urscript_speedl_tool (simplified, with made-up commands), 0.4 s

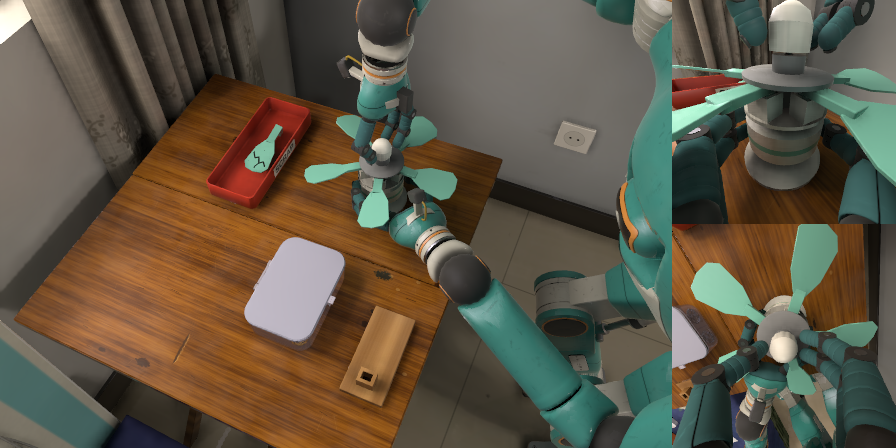R 41 686 618, 0 100 -1, 65 1 76, 34, tips 0 -26 145, 12 25 146, -12 25 146. L 42 773 615, -47 13 87, 88 0 47, 68, tips 0 43 145, 12 -42 147, -12 -42 146. Base. Camera 1451, -4 82 57, 100 4 0

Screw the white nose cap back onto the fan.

right: speedl(in_tool([0.000, -0.003, 0.000, 0.00, 0.00, -0.01]), a=5)
right: rq_move(203)
right: set_thumb([0.000, 0.014, 0.000])
right: set_index([0.000, -0.011, 0.000])
right: set_middle([0.000, -0.010, 0.000])
left: speedl(in_tool([0.000, 0.000, 0.000, 0.00, 0.00, 0.00]), a=5)
left: rq_move(147)
left: set_thumb([0.000, 0.000, 0.000])
left: set_index([0.000, 0.000, 0.000])
left: set_middle([0.000, 0.000, 0.000])
set_base([0.000, 0.000, 0.000])
